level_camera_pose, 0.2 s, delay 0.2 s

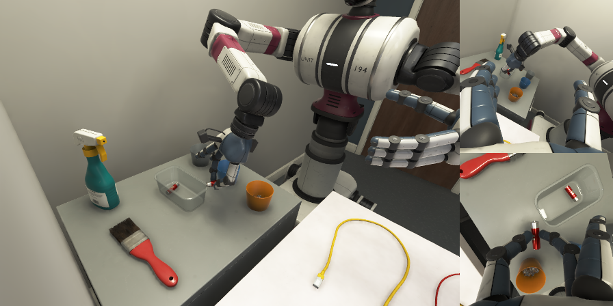R -14 368 474, -36 93 -1, -39 -14 91, 9, tips 0 -15 145, 23 91 138, 0 12 147, -23 90 138. L 287 149 379, -82 9 56, 48 -41 77, 126, tips 0 76 145, 23 -74 147, 0 -74 147, -23 -74 147. Camera 480, 3 52 86, 100 -6 0
R496592369464593499461486591009t500500500i500500500m500500500r500500500 L572537345418509556548459577126t500500500i500500500m500500500r500500500

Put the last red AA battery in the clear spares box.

R479587379452587514451460578000t500503499i500504497m500495499r500499500
